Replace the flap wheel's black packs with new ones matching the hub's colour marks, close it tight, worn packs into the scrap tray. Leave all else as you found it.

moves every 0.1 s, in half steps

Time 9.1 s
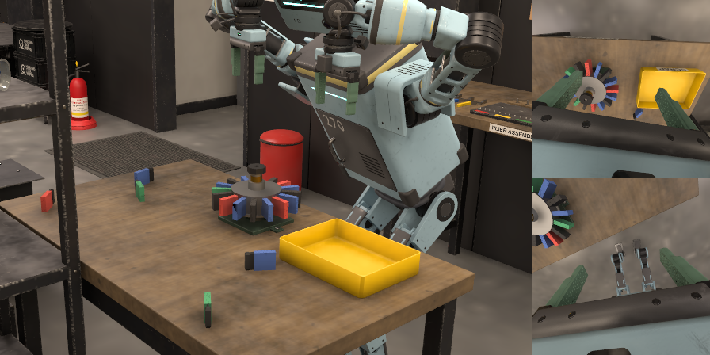C518 R490595738500600500451500587110e474560811 L542596673499600501550501413110e617555663

hold
R500494500e493508494 L500494500
R502480500e487516486 L502480500e505472512
R502464500500500502500e486512480 L502464500500500502500e508452518
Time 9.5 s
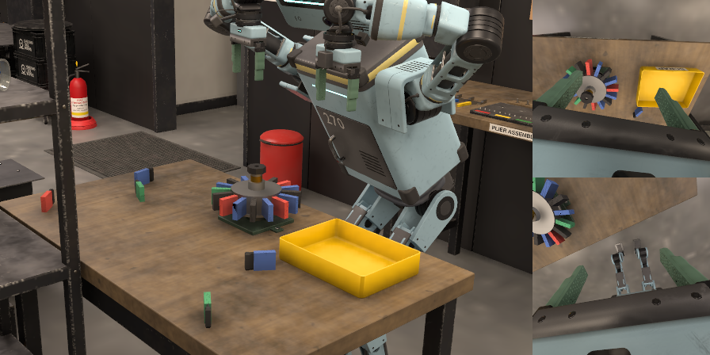C518 R490591738500600500451500587110e472561809 L542593673499600501550501413110e618553664

R501450502e493500480 L501450502e508442518
R502444500e499488481 L501444502e504440517
R500452500500500500500e501484486 L500452500e503444513
R500456500e503482488 L500458500e501446511
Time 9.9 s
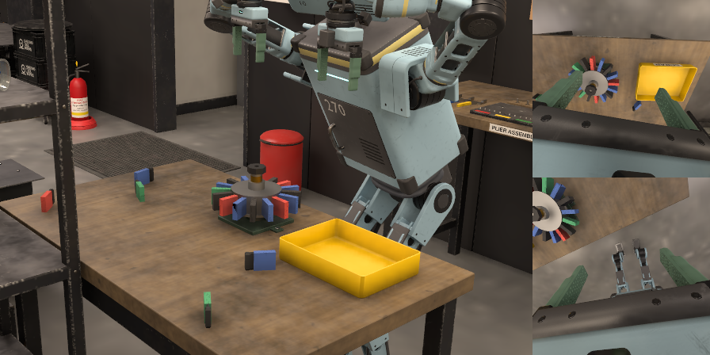C518 R491580738500600499451500587110e472559805 L542582673498600500550501413110e619540668

R500458500e506476493 L500458500e501446511
R498464500e507470498 L498462500e501446511
R499478498e505470503 L498478500e499450506
R497494497500500498500e501486502 L497496497500500498500
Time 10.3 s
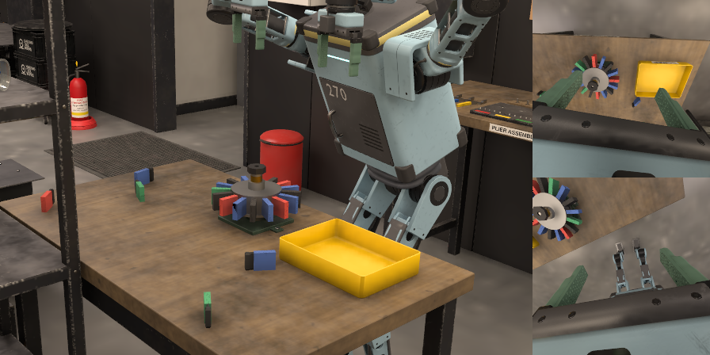C518 R491573738500600499451500587110e473553805 L542575673498600500550501413110e619528670

R497506497e499498504
Re498506500
hold
hold
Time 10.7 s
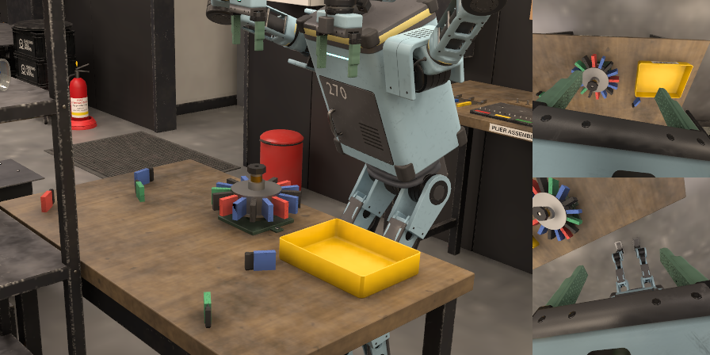C518 R490574738500600500451501587110e473553805 L542575673499600501550501413110e619527670

R501500502
B503502501
B509507503
B517513506
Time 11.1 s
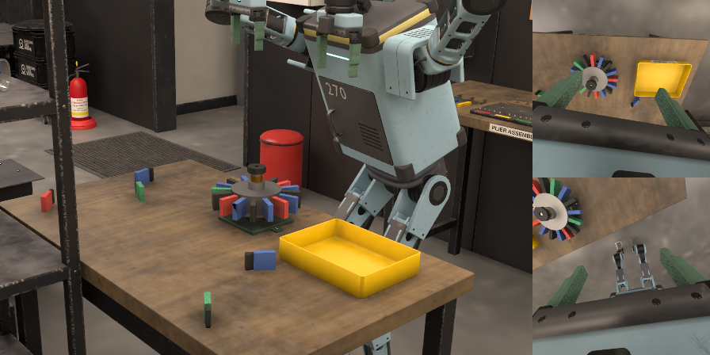C518 R490574735500600499450501587110e472553803 L541575671499600500550501414110e618527668

B524519509
B529523511
B534527513
B539530515
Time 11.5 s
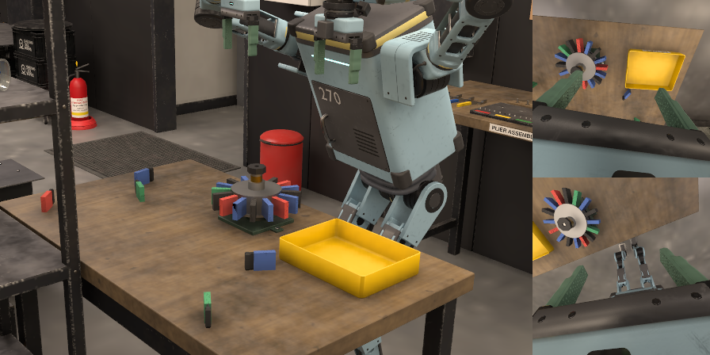C518 R485574715500600499447501585110e466553784 L539575652499600500554501416110e616528655

B542533516
B544535516
B546536517
B546536518
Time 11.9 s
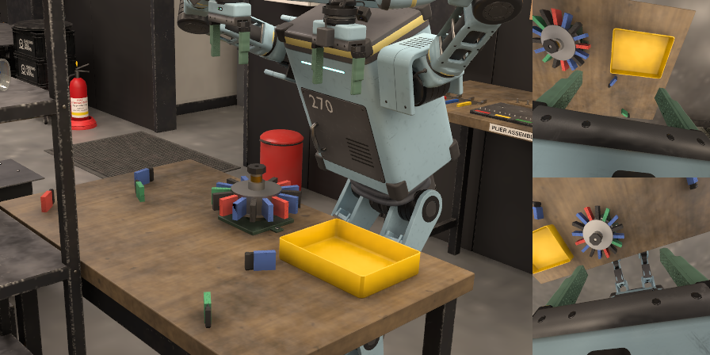C518 R480574686500600500443501582110e457553755 L537576626499600500558501418110e614528634

B545536517
B543534516
B540531515
B536528514
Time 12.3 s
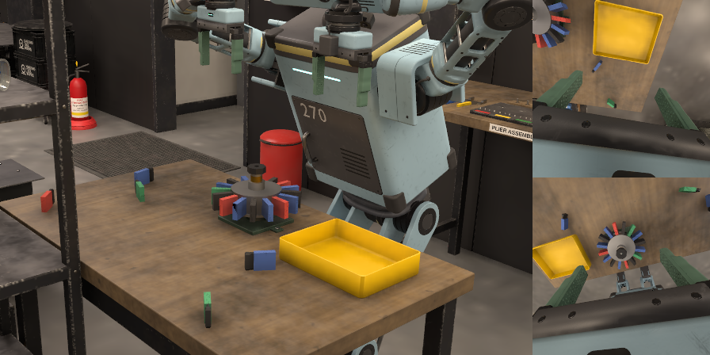C518 R476574659501600500439500579110e450553726 L536576602499600501562501421110e613528613

B530524511
B525520509
B519515507
B512509505
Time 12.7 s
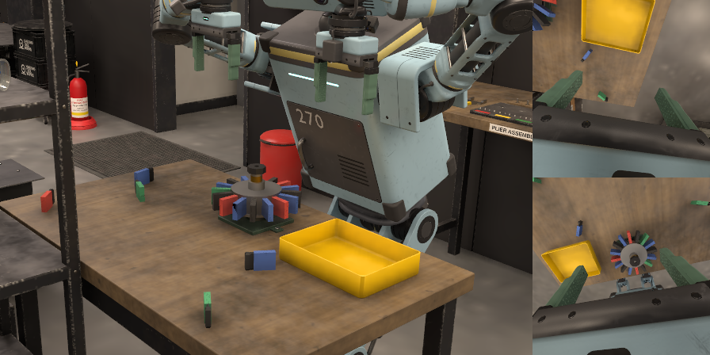C518 R475574644501600500437500578110e447553708 L537576588499600501564501423110e613528600

hold
hold
hold
hold
